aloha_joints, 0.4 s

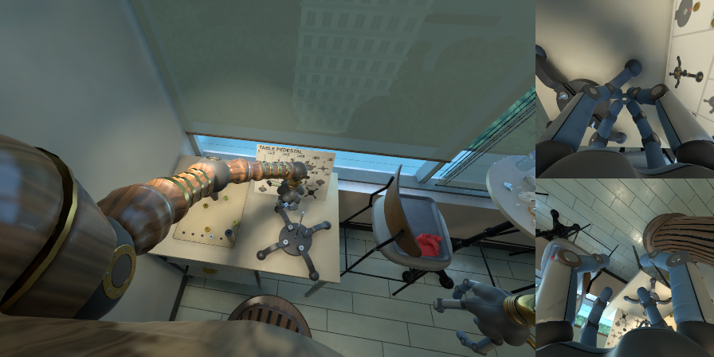R joints 107 89 -128 135 60 -65 -55, 305 -500 1283, 0 0 -100, 0 100 0, 80, tips 0 -50 179, 50 0 179, 0 50 179, -50 0 179. L joints 17 48 -100 51 59 -65 -83, 648 96 979, -8 9 -99, 64 77 2, 17, tips 0 18 179, 19 0 178, 0 -19 179, -18 0 178. Torso joints 821. Base. Camera 104 18 2052, 52 17 -84, 31 -95 0
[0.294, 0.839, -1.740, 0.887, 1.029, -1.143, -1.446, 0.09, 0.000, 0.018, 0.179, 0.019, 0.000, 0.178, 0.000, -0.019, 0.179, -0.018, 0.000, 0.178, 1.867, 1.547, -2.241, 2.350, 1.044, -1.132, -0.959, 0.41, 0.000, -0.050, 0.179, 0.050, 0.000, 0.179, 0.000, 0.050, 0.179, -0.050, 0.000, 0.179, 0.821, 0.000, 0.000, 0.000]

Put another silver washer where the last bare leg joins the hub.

[0.076, 0.880, -1.759, 0.856, 1.123, -1.148, -1.867, 0.01, 0.000, 0.012, 0.176, 0.011, 0.000, 0.175, 0.000, -0.009, 0.174, -0.011, 0.000, 0.174, 1.867, 1.546, -2.242, 2.352, 1.042, -1.132, -0.957, 0.41, 0.000, -0.050, 0.179, 0.050, 0.000, 0.179, 0.000, 0.050, 0.179, -0.050, 0.000, 0.179, 0.821, 0.000, 0.000, 0.000]
